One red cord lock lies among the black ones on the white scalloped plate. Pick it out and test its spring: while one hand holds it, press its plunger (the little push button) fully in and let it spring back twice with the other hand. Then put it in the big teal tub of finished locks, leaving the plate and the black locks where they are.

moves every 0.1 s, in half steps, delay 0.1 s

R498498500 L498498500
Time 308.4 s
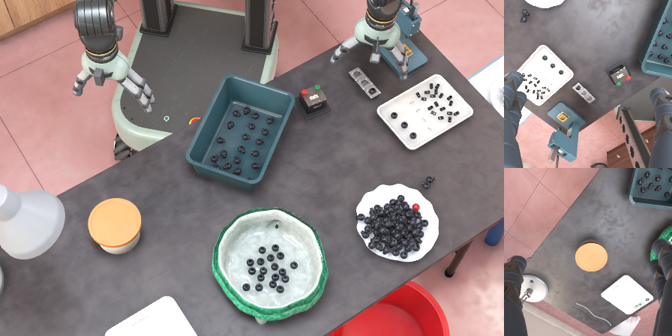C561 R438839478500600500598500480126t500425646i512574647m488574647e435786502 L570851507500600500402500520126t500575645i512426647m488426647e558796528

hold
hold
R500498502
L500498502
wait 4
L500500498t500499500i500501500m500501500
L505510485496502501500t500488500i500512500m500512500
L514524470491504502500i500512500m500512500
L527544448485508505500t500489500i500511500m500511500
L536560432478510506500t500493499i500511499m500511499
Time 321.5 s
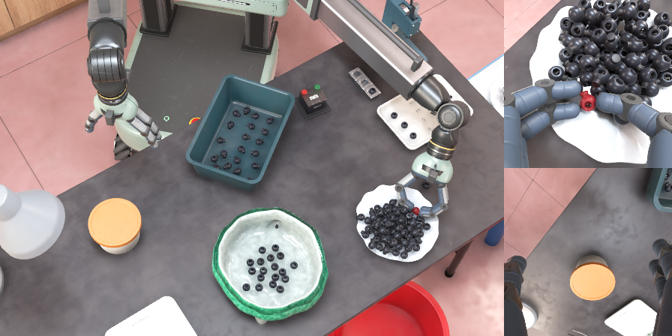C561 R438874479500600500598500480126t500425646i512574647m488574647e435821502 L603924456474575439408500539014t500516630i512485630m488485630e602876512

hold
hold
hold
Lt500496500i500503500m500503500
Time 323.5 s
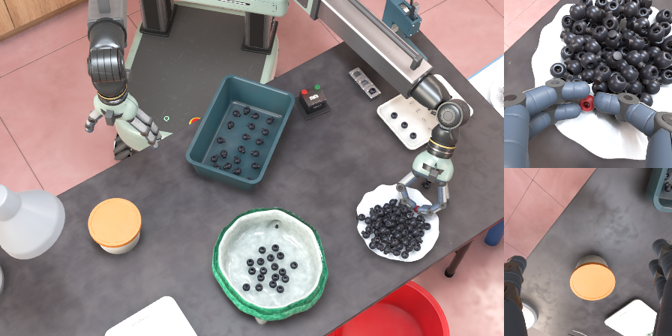C561 R438874479500600500598500480126t500425646i512574647m488574647e435821502 L604924457476577440407501538007t500514630i512494630m488486631e602875512

L509498498515494487500
L505498497510494490500
L502498498
hold
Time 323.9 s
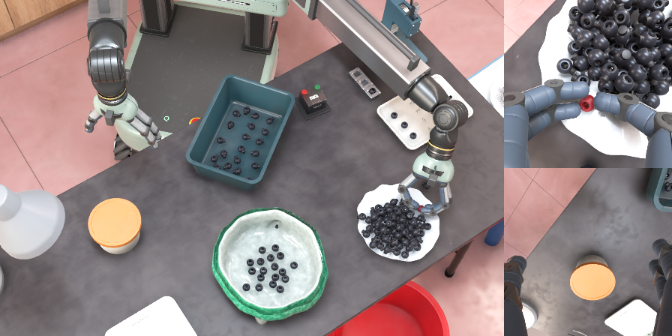C561 R438874478500600500598500480126t500425646i512574647m488574647e435821502 L606924457484583446406504534007t500514630i512493630m488486631e599872509

hold
hold
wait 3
L498500502
hold
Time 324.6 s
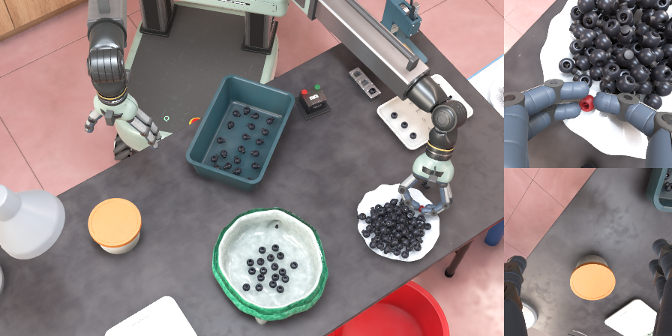C561 R438874478500600500598500480126t500425646i512574647m488574647e435821502 L606924457485583446406505534007t500514630i512493630m488486631e599871509

hold
hold
L498502500
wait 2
Li500501500
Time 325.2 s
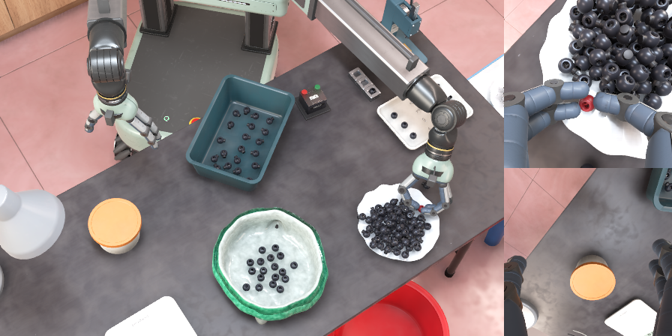C561 R438874478500600500598500480126t500425646i512574647m488574647e435821502 L606924457485583446406505534007t500514630i512493630m488486630e599872509

hold
L500498500
L500496500
L500492500
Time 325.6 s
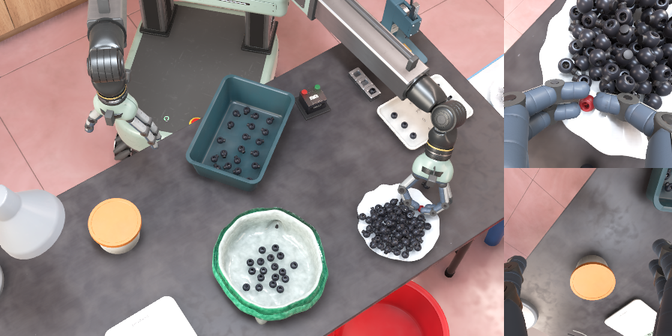C561 R438874478500600500598500480126t500425646i512574647m488574647e435821502 L606924457485583446406505534007t500514630i512494630m488486630e599872509

L498490500
L498486500
L498484502
L500484502
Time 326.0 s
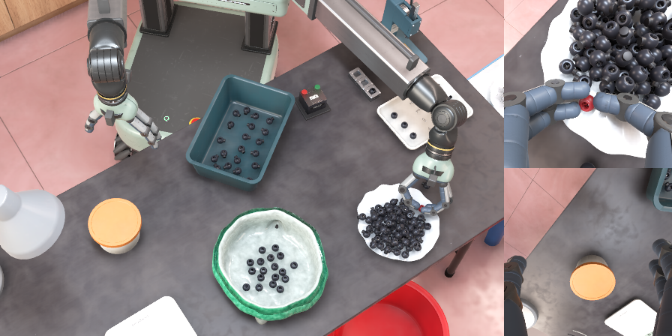C561 R438874478500600500598500480126t500425646i512574647m488574647e435821502 L606923457485583446406505534007t500514630i512494630m488486631e599871509

L500486502i500499500
hold
hold
L498498500
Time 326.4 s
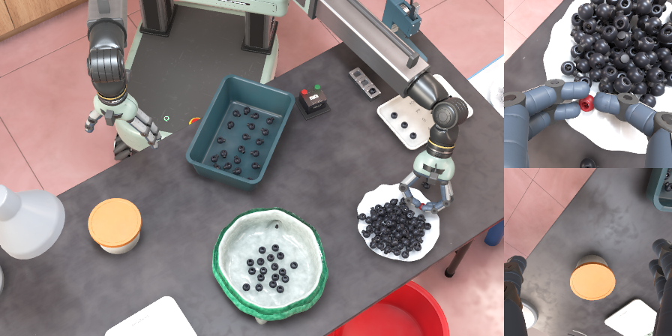C561 R438874478500600500598500480126t500425646i512574647m488574647e435821502 L606921457485583446406505534007t500514630i512493630m488486631e599869509

hold
L498494500
L496478501
L487460504502504498500
L458454514507512493500
L426460526513520488500
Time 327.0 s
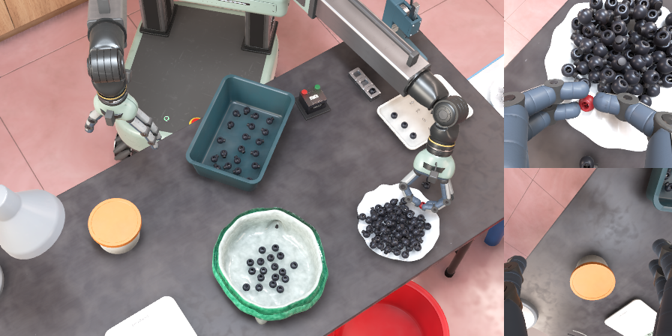C561 R438874478500600500598500480126t500425646i512574647m488574647e435821502 L605919457485583447406505534007t500514630i512493630m488486631e598867509

L398474539517528485500
L387486547520532483500
L388496553522532482500
L389500557522532482500
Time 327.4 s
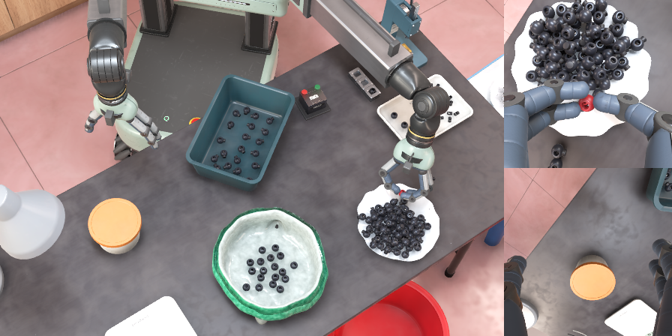C561 R438874478500600500598500480126t500425646i512574647m488574647e435821502 L591914463485589456413509548007t500514630i512493630m488486631e585860510

L394506563522532482500
L397512565522532482500
L410524564522532482500
L421536560520528483500
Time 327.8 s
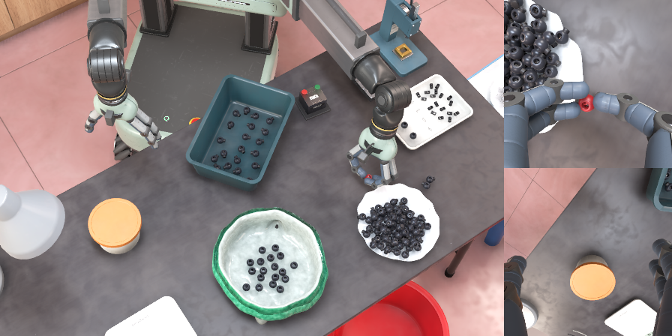C561 R438874478500600500598500480126t500425646i512574647m488574647e435821502 L572915474488595471424511565007t500514630i512493630m488486631e567858513

L447546542
L471548523507510495500
L491540506
L498530502
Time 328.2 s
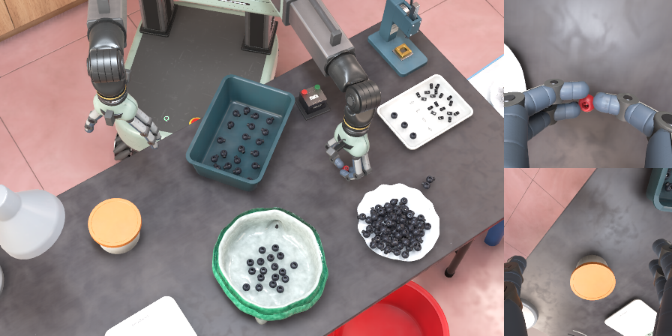C561 R438874478500600500598500480126t500425646i512574647m488574647e435821502 L562922482492598480434510574007t500514630i512493630m488486631e555862517

L500516500
L500506500t500499499m500503499
Lt500499500m500501500
Lt500501500i500499500m500499500
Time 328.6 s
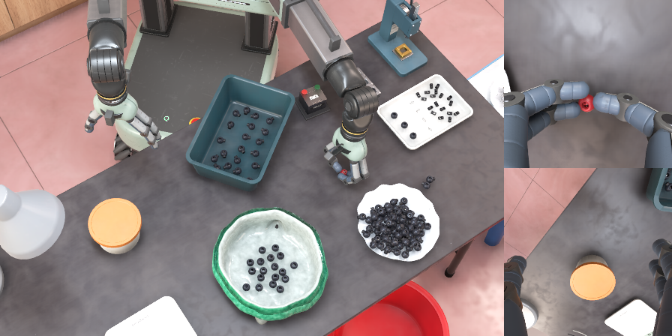C561 R438874478500600500598500480126t500425646i512574647m488574647e435821502 L562927482492598481435510575007t500514630i512493630m488486631e555866516

Lt500503500i500496500m500496500
Lt500506500i500494500m500494500
Lt500509501i500487501m500492500
Lt500507500m500495500
